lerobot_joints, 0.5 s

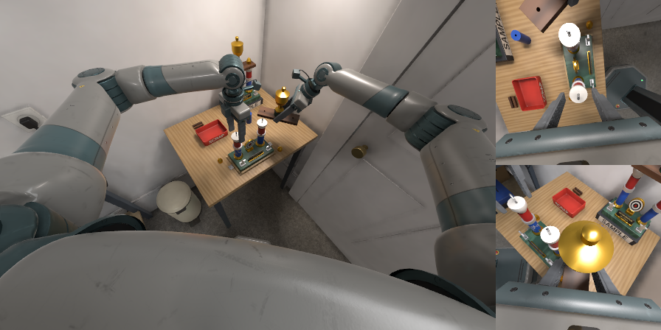R joints 75 25 -84 74 96 -60 -37, 733 -28 181, 8 52 -85, 99 -17 -1, 57. L joints 76 33 -83 108 79 -93 28, 570 136 200, 0 0 -100, -70 -71 0, 66. Torso joints 819. Base. Camera 125 11 728, 50 9 -86, 17 -99 0
{"right_j1.pos": 75.2, "right_j2.pos": 25.1, "right_j3.pos": -83.9, "right_j4.pos": 74.0, "right_j5.pos": 96.0, "right_j6.pos": -59.7, "right_j7.pos": -37.4, "right_grip.pos": 45, "left_j1.pos": 76.4, "left_j2.pos": 33.5, "left_j3.pos": -82.8, "left_j4.pos": 107.5, "left_j5.pos": 79.0, "left_j6.pos": -93.2, "left_j7.pos": 28.4, "left_grip.pos": 51, "t1.pos": 819.5, "forward.pos": 0.0, "left.pos": 0.0, "turn_left.pos": 0.0}

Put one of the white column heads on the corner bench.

{"right_j1.pos": 69.4, "right_j2.pos": 26.1, "right_j3.pos": -89.1, "right_j4.pos": 74.3, "right_j5.pos": 79.0, "right_j6.pos": -45.6, "right_j7.pos": -9.0, "right_grip.pos": 37, "left_j1.pos": 75.1, "left_j2.pos": 33.2, "left_j3.pos": -83.7, "left_j4.pos": 107.0, "left_j5.pos": 77.3, "left_j6.pos": -92.0, "left_j7.pos": 28.2, "left_grip.pos": 9, "t1.pos": 820.3, "forward.pos": 0.0, "left.pos": -0.1, "turn_left.pos": 0.0}
